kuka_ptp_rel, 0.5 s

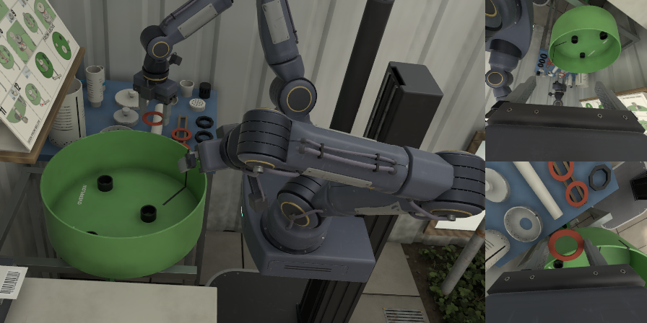R joints -9 24 0 106 -24 55 -39, 433 -184 950, 0 0 -100, -89 46 0, 64. L joints -36 -33 -35 106 1 85 -68, 273 271 1182, 26 -63 -73, 93 38 0, 110. Torso joints 505. Base. Camera 307 965 1749, -9 -77 -63, -99 1 13

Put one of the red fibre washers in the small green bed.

R: PTP_REL {A1 -10.12, A2 13.88, A3 2.76, A4 -11.68, A5 -0.52, A6 2.10, A7 10.06}
R: GRIP(61.0)
